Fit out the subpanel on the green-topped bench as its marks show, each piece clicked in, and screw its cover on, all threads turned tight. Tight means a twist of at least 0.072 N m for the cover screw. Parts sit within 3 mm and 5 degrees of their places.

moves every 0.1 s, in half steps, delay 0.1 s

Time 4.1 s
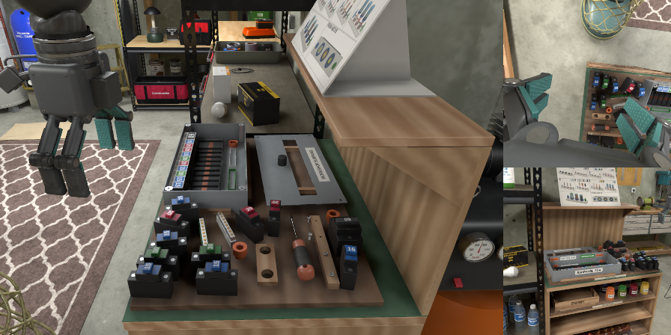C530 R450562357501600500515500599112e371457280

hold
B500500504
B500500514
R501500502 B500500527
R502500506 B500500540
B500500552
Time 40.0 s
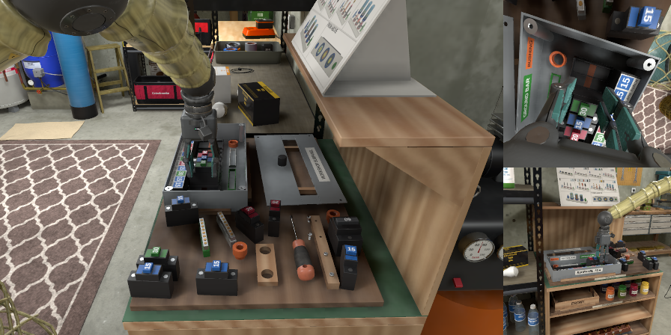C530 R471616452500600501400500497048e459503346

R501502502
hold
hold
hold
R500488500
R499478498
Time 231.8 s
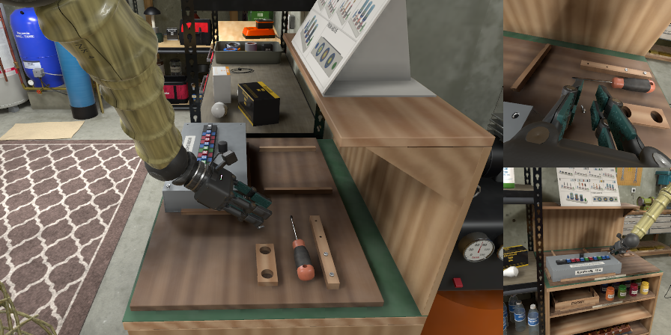C530 R507621415581559505495516401025e455496334

R496496499542538523500
R496498499540538524500
R495500498540540524500e504530446
R495500498538544525500
R495500498536546523500e505530460
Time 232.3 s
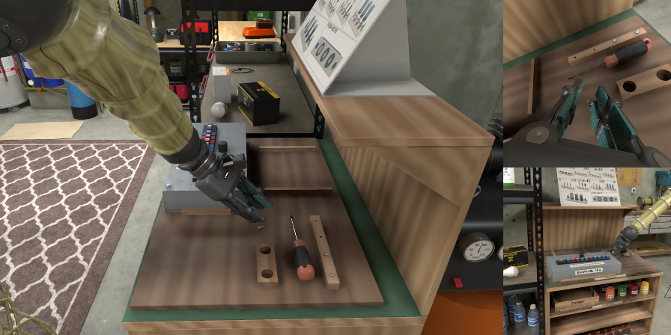C530 R506620414568574504455545423025e456503318

R496498499533546522500
R494500500531546523500
R495500498530548523500e503526473
R495500498528550524500
R495500498526550525500
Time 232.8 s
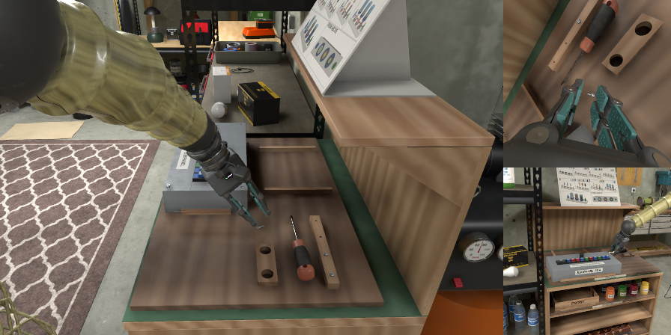C530 R504620413551586503420549467025e457510310

R496500499523552524500e504520486
R494502500521554522500
R496500499521554522500
R496498499518554521500e503516490
R493500498514554522500
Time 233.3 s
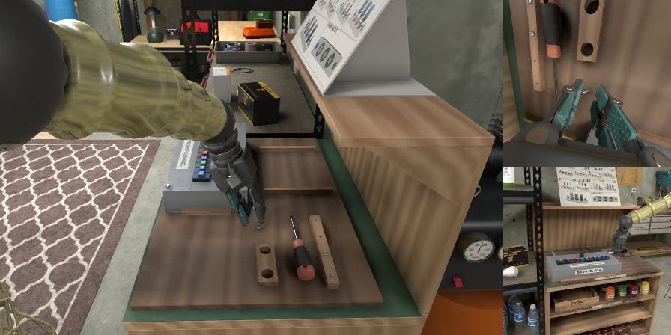C530 R503621412532595502407531521025e458515306

R493504498512556523500
R496502499511556524500e505510502
R495504498508556523500e507514502
R495506498505554521500
R496508499502546518500e506512506
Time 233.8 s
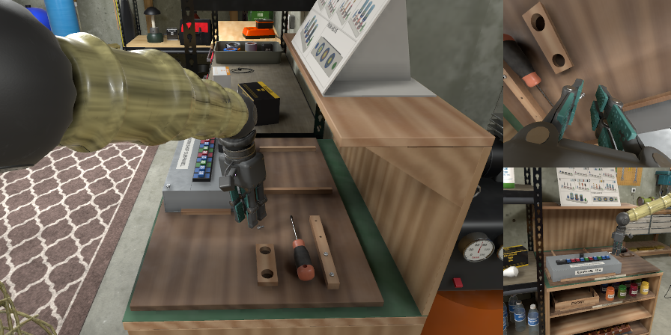C530 R502621412512599502427508568025e459518306

R496508501500534513500
R496510501500520506500
R498508501501508504500
R500506500501502502500
R500504500
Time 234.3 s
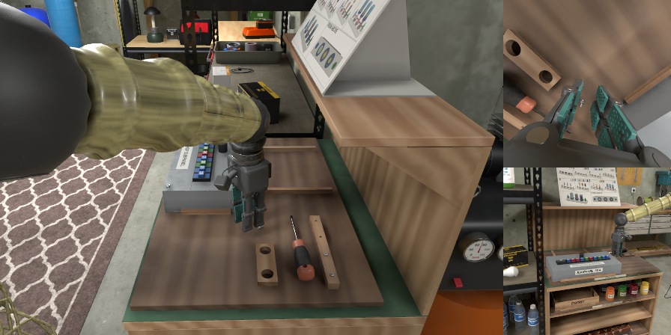C530 R501624411502600501448500585025e461520307

hold
hold
hold
R501506502499502498500
R503514503499504498500
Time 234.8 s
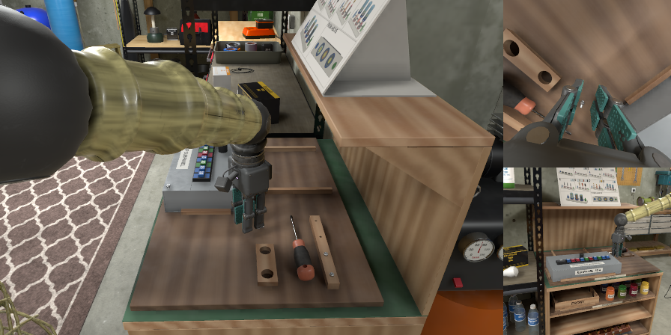C530 R501625411502600501448500586025e461520307

R503524501
R503528501
R500522500
R498512501e503512497
Re501508497
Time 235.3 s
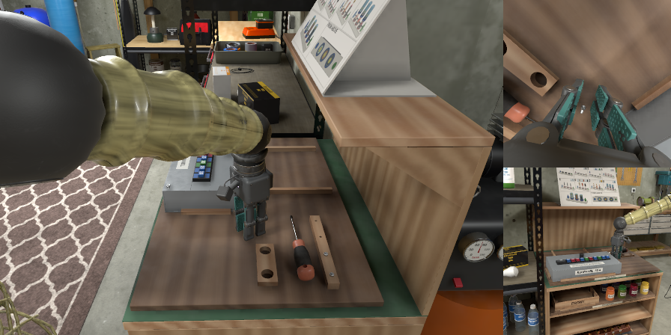C530 R502630412503600501450500586024e462522309

hold
R498506501500500500490
R498506501500500500490
R498506501499500498490
R498506501499500498493
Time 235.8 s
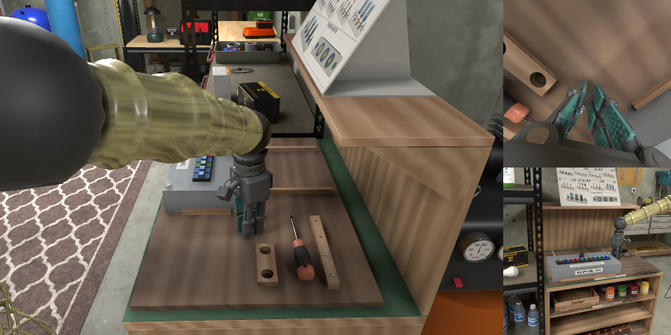C530 R502630412502600501450500586014e462523309

R499506498500500500487
hold
hold
hold
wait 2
R499490498
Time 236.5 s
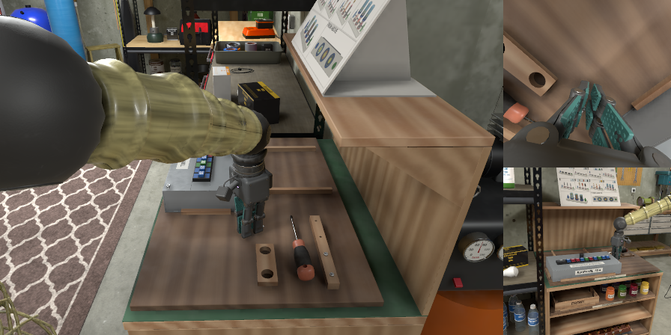C530 R502630412503600501450500586008e462523309

R500474500
R499444503500502500500e490480489
R499422509502504499500e487474488
R497420527508512504500e490476495
R495428553515522507500e496484506
